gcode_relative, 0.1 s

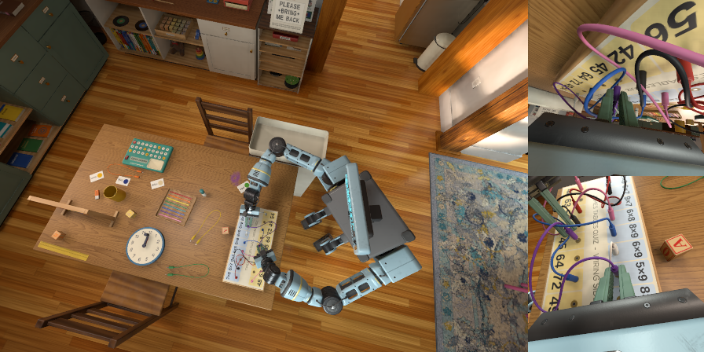R 585 -254 78, 40 57 -72, 82 -58 1, 11. L 582 -108 82, -6 -69 -72, 100 -8 0, 12. Base. Camera 627 -71 1417, -19 -29 -94, -89 46 4

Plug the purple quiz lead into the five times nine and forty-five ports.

T1 G91 G1 X-0.3 Y0.2 Z-2.0 A0.0 B0.0 C0.0 S0.4
T2 G91 G1 X0.1 Y0.1 Z-2.0 A0.0 B0.0 C0.0 S0.0
